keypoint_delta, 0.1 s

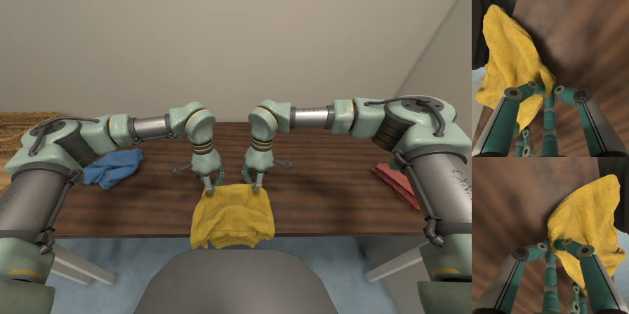R 65 427 358, -6 99 -12, -83 -12 -55, 3, tips 0 -6 147, 11 8 147, -8 5 147. L -83 427 346, 7 99 -10, -90 11 43, 5, tips 0 6 146, 11 -8 144, -9 -7 147. Base. Head 0 40. Camera 1293, 0 65 76, 100 0 0

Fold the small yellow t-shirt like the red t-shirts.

R501467496531505530463496484t500531476i463476464m538477461 L500467496471504520530497491t500471477i467520471m538523463 B500500500
